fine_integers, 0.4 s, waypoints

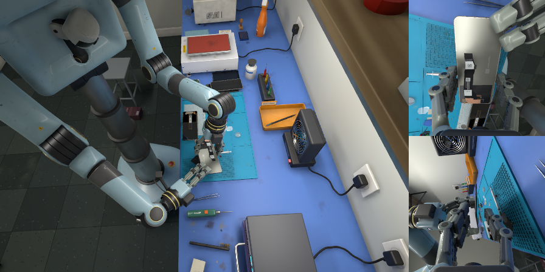R 493 62 103, -2 97 -26, -6 -26 -96, 28. L 444 128 92, -7 -28 -96, -55 -79 27, 66. Camera 749 -147 853, -40 35 -85, 74 67 -6
49301,6166,10321,-18353,463,625,2808,44425,12834,9206,27226,-8352,217,6633

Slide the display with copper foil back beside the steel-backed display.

49307,2365,11356,-18381,493,578,4053,40978,18267,8520,28211,-5566,175,5982
